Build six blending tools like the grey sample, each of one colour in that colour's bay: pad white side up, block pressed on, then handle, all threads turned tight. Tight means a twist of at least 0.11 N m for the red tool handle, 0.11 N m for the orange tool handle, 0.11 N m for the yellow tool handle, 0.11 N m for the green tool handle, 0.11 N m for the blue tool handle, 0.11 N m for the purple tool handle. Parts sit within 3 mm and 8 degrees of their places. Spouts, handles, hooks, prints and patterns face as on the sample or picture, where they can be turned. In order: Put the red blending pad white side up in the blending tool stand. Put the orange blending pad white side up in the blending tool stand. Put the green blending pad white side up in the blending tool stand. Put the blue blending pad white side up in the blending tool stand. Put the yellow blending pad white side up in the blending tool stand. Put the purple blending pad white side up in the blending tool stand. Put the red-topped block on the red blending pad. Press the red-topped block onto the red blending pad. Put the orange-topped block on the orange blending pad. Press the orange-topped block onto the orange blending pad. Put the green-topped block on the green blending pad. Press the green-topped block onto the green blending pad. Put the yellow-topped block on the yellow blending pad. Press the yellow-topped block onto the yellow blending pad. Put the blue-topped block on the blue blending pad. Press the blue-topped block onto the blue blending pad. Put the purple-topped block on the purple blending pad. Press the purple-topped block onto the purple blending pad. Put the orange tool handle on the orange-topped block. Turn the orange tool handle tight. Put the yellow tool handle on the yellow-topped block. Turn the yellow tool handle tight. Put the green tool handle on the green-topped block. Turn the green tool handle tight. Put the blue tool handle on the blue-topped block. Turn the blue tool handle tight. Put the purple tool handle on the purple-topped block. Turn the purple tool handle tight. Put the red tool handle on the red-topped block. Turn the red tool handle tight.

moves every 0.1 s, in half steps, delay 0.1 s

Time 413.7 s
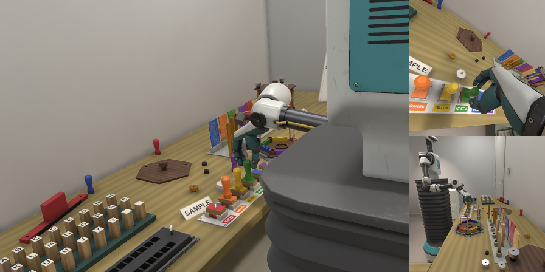C518 R519612529501600501427500569032t515523624i524570625m506570625r490540566l478539559e595569457

R498498499497406501500
R499496502497408501500
R500496500497408501500
R500494500497410501500
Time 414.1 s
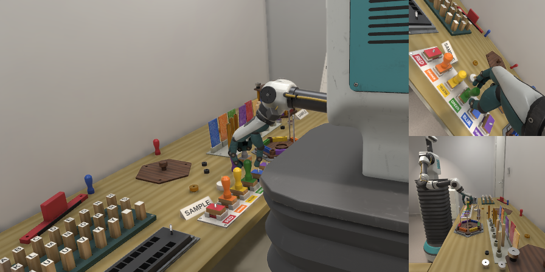C518 R519612529501600501400501508032t515523624i524570625m506570625r490540566l478539559e596561469

R498494499497414501500
R498494499499442502500
R499494497500476500500
R501496496
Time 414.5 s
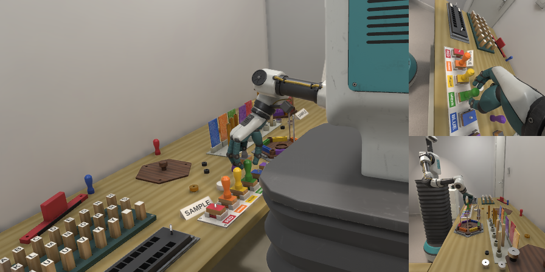C518 R519612529500600501406500467032t515523624i524570625m506570625r490540566l478539559e587557475

hold
hold
hold
Rt500504500i500495500m500495500
R499496497500502500500
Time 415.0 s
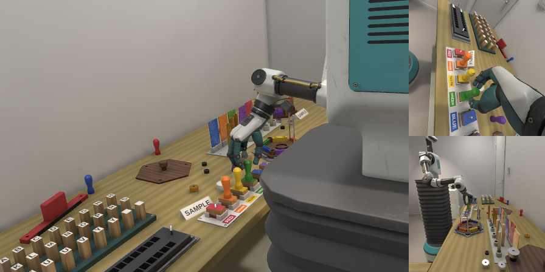C518 R519612529500600501406500467032t515523624i524570625m506570625r490540566l478539559e587557475

R499496497500504500500t500504500i500495500m500495500
R501496498500504500500t500504500i500495500m500495500
R501498498500518500500i500495500m500495500
R501498498500548500500t500503500i500495500m500495500
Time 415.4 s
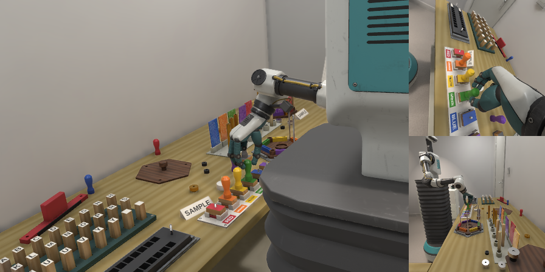C518 R519611529500600500405500470020t515528624i524563625m506563626r490540566l478539559e588558475

R503498497500572500500t500499500i500495500m500499500
R503500497500580500500t501505499i499498500m500497499
R501504496500580500500t502515496i498495498m499493497r500500498l501500498
R499504497500580500500t504524492i498491496m499488495r500500497
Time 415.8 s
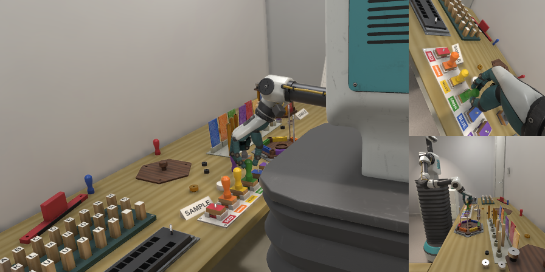C518 R519611529500600500401500512018t514528624i524560626m507562626r490540566l478539559e597560469

R499504497500580500500t503525491i498489495m499487494l501500497
R501504498503580499500i498488496m500486494r500500497
R501504498501582498500i498488496r500500497l501500498
R501506496501582498500m499486494l500500498
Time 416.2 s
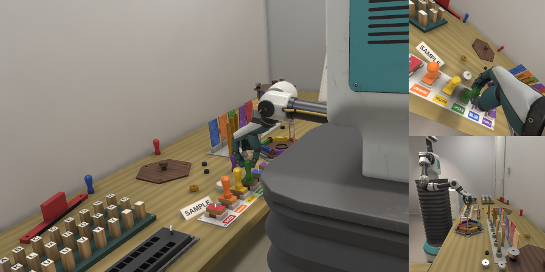C518 R519612529500600500428500570014t515531624i524560625m507562625r490540562l479539556e593570456

R501506498501580498500r500500497l500500498
R501506498499582497500
R501506498499582497500r500501497l500501498
R501506496499582497500
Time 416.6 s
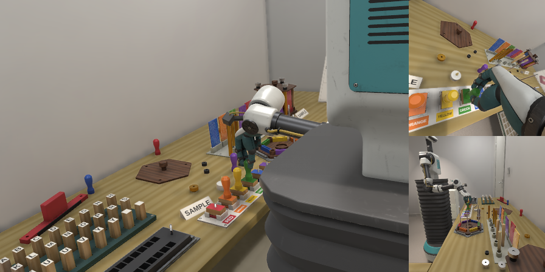C518 R519612529499600500479500598014t515531624i524560625m506561625r490540559l479539554e579575448

R501506496499582497500
R501506496499582497500r500501498l500501498
R501506496499582497500
R501506496499582497500
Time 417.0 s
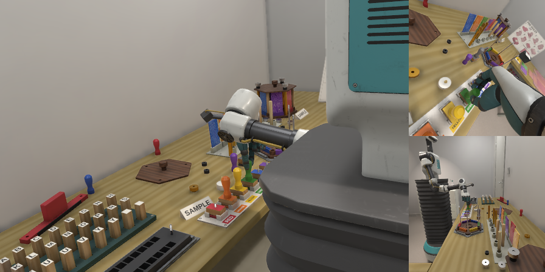C518 R518612529499600500529500596014t515531624i524560625m506561625r490541557l478541552e567574447

R501506496499582497500r499502499l500501500
R502506494497580497500
R502506494496582499500
R502506494498582499500
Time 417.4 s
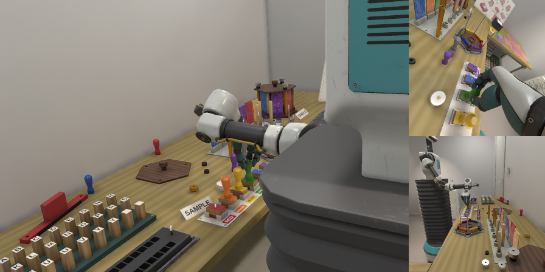C518 R519612529499600500581500558014t515531624i524560625m505561625r490543556l478542551e549566454

R502504494499582497500
R500504494496580499500
R500504494496580499500
R500504494498572499500
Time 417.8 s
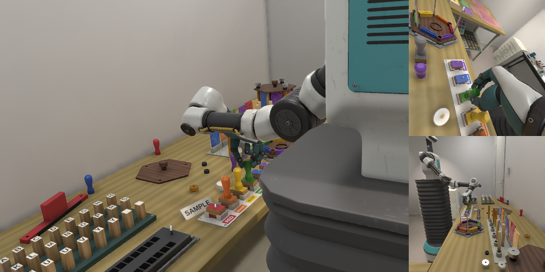C518 R519612529500600500600500503014t515531624i524560625m505561625r490543556l478542551e538553464

R500502494498542499500
hold
hold
R500498494500502500500t502521493i498489496m500488495
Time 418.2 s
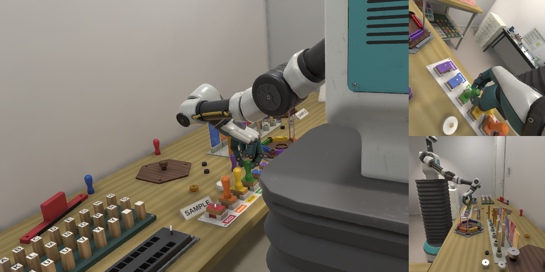C518 R519612529500600500597500478014t515531624i524560625m505561625r490543556l478542551e534546468

R500496494500498500500t501510498i499495499m500494498
R500496494497468501500t500499500i500501500m500501500
R500496494497436501500t500498500i500503500m500502500
R502496494500414500500t500496500i500505500m500505500
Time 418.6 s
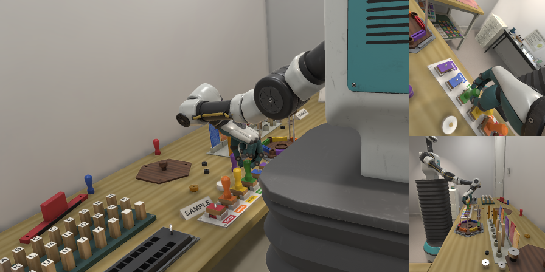C518 R519612529500600500600500492017t515529624i524561626m505562626r490543556l478542551e539554464

R502496494500398500500t500493500i500509500m500509500r500499502l500499501
R502496494500390500500t500493500r500498506l501498505
R501496496500386500500t500497500m501504500r500499504l500499503
R501496498502386501500r500497504l501498505
